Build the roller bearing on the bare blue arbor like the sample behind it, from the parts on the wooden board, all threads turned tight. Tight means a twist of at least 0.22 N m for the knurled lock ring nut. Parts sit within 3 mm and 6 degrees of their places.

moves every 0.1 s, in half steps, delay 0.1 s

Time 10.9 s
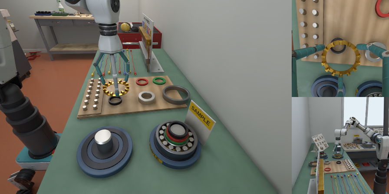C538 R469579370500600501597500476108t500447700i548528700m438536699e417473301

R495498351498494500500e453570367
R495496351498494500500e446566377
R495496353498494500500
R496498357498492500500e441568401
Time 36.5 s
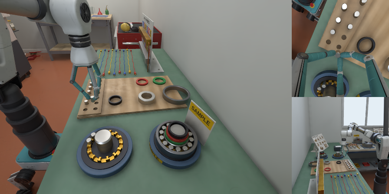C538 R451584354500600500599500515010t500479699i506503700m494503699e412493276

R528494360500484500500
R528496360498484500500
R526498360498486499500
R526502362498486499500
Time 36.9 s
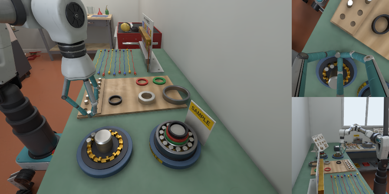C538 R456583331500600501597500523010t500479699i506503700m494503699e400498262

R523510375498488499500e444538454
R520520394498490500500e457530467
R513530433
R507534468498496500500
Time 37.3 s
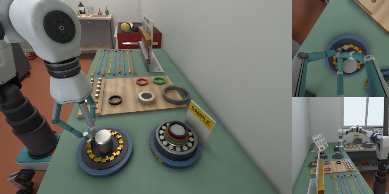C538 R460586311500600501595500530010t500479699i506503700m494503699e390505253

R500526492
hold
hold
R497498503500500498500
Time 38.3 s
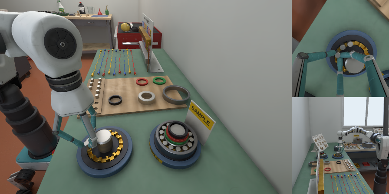C538 R461590308500600500595500531010t500479699i506503700m494503699e389507252

R500510502
R499516502
R496518501
hold
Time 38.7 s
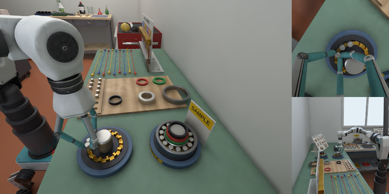C538 R461592308500600500595500531010t500479699i506503700m494503699e389508252

R496506501
R499500502
hold
hold
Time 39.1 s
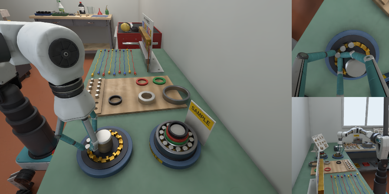C538 R461594308500600500595500531010t500479699i506503700m494503699e389509252

hold
Rt500492500i504502500m494503500
Rt500493500i505503500m495503499
Rt500493500i506504500
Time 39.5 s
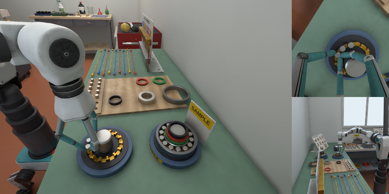C538 R461594308500600500595500531011t500478699i506503699m494503699e389509252

Rt500498500i502502500m498502500
Rt500501500m500500501
Ri498499500m501500501
hold
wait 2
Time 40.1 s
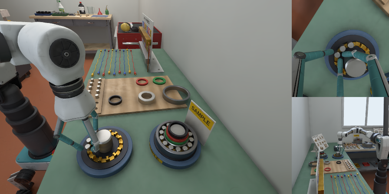C538 R461594308500600500595500531020t500473699i509505699m490505699e389509252

R499466502
R496436507
R483424539500496500500e499470506
R467438578500492500500e517464519
R454464614498488500500e534464529
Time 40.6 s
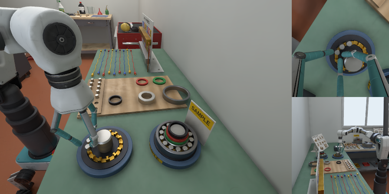C538 R461587309500600500595500531020t500473699i509505699m490505699e389507252

R448482632500488500500e544466537
R444492641500486500500e552468543
R442496642500486502500e558464552
R440498644500484502500e564466561
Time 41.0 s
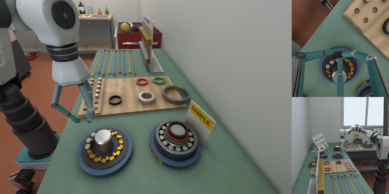C538 R453582329500600500593500537020t500473699i509505699m490505699e395500258

R442500642500486502500e566466568
R442510642502486500500e568470576
R446524633502486500500
R455548610502486500500
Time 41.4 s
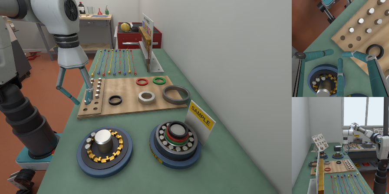C538 R444583352500600499589500545020t500473699i509505699m490505699e407493271

R465570578502488501500
R480572544
R490560519
R496536507
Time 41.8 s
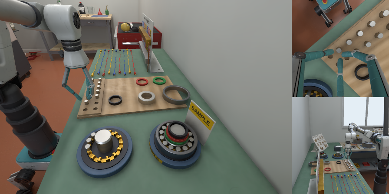C538 R438592367500600499586501551020t500473699i509505699m490505699e417495281

hold
hold
hold
hold
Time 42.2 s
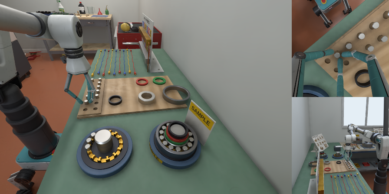C538 R438597367500600500586500551020t500473699i509505699m490505699e419497282

Rt500507500i496498500m504498500
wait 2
Rt500502500
Rt500503500m503498500
Rt500504500i498499500m504498500
Rt500505500i497498500m505497500
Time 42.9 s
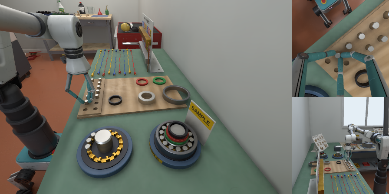C538 R438597367500600500586500551011t500479700i506504700m493504700e419498282

Rt500505499i496497499m505496498
Rt500506498m506496497
Ri495497497m504496497
hold
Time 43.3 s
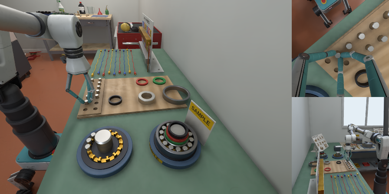C538 R438597367500600500586500551010t500480700i506504700m494504700e419497282

hold
hold
R498478500
R500458498e484476492
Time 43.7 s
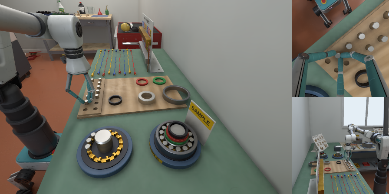C538 R438597367500600500586500551010t500480700i505504699m494504700e419498282

R505430486500498498500
R513416468500494498500
R526424436500490500500
R537446405500488500500
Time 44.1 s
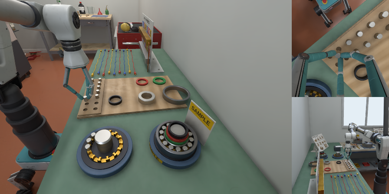C538 R439589365500600500585500552010t500480700i505504699m494504700e415493280

R546470384498488500500e433526418
R549486373498488500500e432530422
R551494372498488500500
R551496372498488500500
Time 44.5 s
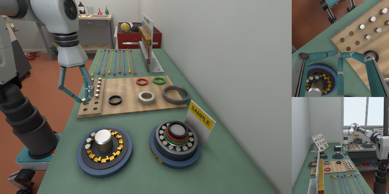C538 R446582348500600501582500558010t500480700i505504699m494504700e405495267

R551498372498488500500
R549498373498488499500
R549498373498488499500e448534457
R548500375498488499500e455526466
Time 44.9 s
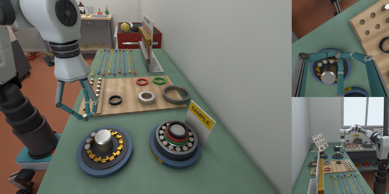C538 R455582327499600501577500563010t500480700i505504699m494504700e395502258

R543514389498488499500
R534530411498490500500
R521542443
R510542473
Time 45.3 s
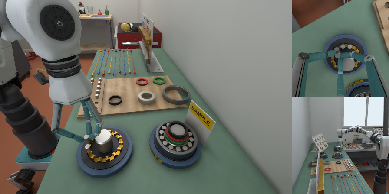C538 R462584308500600500573500568010t500480700i505504699m494504700e389506253

R502528493
R499514502500500498500
hold
R497498503500500498500
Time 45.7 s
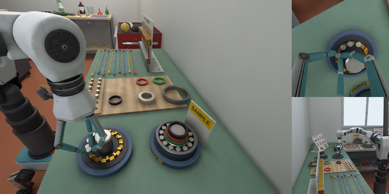C538 R464590304499600500572501569010t500480700i505504699m494504700e389509252

hold
hold
R497502503
R497510503
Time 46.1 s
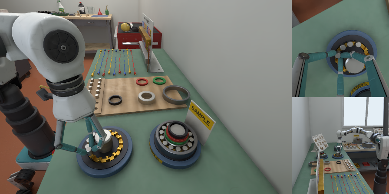C538 R464590304500600500572500569010t500480700i505504699m494504700e388509252

R496518501
R498520500
hold
hold
